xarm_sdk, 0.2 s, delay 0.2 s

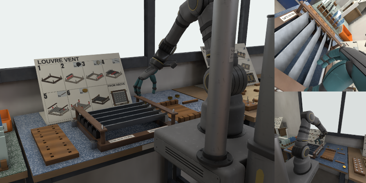R 438 42 125, 4 -4 -100, 17 98 -3, 56, tips 13 7 105, 20 74 105, 5 77 105. Base. Camera -466 625 421, 83 -49 -26, -51 -86 -1
arm.set_servo_cartesian([438.4, 42.3, 124.8, -178.2, 2.7, 170.2])
arm.set_gripper_position(590)
arm.move_thumb(12.9, 6.5, 104.6)
arm.move_index(19.9, 73.7, 105.4)
arm.move_middle(5.4, 76.5, 105.5)
base.move(0.0, 0.0, 0.0)

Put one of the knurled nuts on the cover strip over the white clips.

arm.set_servo_cartesian([504.3, -71.2, 119.6, -179.4, 2.3, 142.2])
arm.set_gripper_position(410)
arm.move_thumb(12.4, 13.7, 104.6)
arm.move_index(19.9, 64.4, 105.5)
arm.move_middle(5.4, 64.5, 105.5)
base.move(0.1, 0.1, 0.0)
